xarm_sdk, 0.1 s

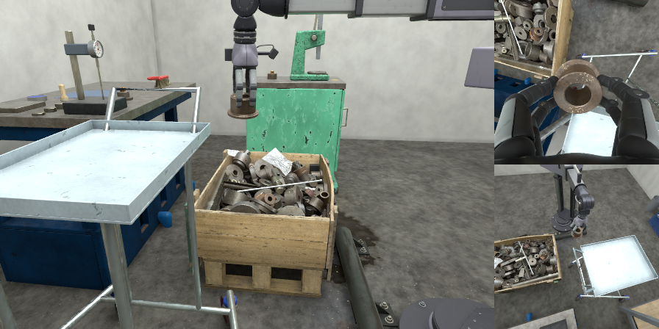R 575 569 719, 12 -6 -99, -85 51 -13, 56, tips 19 -34 146, 18 38 147, -18 40 147, -18 -36 146. Camera -153 1117 868, 74 -57 -36, -61 -79 -1
arm.set_servo_cartesian([575.1, 568.9, 718.6, -172.4, 0.7, -120.7])
arm.set_gripper_position(380)
arm.move_thumb(18.5, -34.0, 146.1)
arm.move_index(18.4, 38.4, 146.6)
arm.move_middle(-18.4, 39.7, 146.6)
arm.move_ring(-18.4, -35.6, 146.0)

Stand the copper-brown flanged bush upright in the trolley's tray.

arm.set_servo_cartesian([559.1, 624.0, 719.5, -173.7, 1.3, -121.3])
arm.set_gripper_position(279)
arm.move_thumb(17.9, -9.7, 139.0)
arm.move_index(19.4, -1.5, 134.4)
arm.move_middle(-17.4, -1.1, 134.3)
arm.move_ring(-17.4, 0.4, 133.0)
